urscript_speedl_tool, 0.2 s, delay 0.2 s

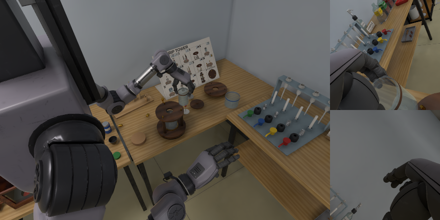R 134 586 353, 80 49 34, 35 -84 41, 96, tips 15 -12 123, 26 105 124, 5 106 125, -16 106 122, -40 102 103. L 34 661 821, 0 100 1, -95 0 30, 51, tips 15 -13 124, 23 -79 125, 5 -79 125, -12 -42 56, -28 -40 51. Base. Camera 925, -7 69 72, 100 10 0

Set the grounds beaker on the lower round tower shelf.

speedl(in_tool([0.000, 0.000, 0.000, 0.00, 0.00, 0.00]), a=5) # right
rq_move(0) # right
set_thumb([0.000, 0.000, 0.000]) # right
set_index([0.000, 0.000, 0.000]) # right
set_middle([0.000, 0.000, 0.000]) # right
set_ring([0.000, 0.000, 0.000]) # right
set_little([0.000, 0.000, 0.000]) # right
speedl(in_tool([0.075, 0.117, 0.011, 0.00, -0.01, 0.14]), a=5) # left
rq_move(159) # left
set_thumb([0.000, 0.000, 0.000]) # left
set_index([0.000, 0.000, 0.000]) # left
set_middle([0.000, 0.000, 0.000]) # left
set_ring([0.000, 0.000, 0.000]) # left
set_little([0.000, 0.000, 0.000]) # left
set_base([0.000, 0.000, 0.00])
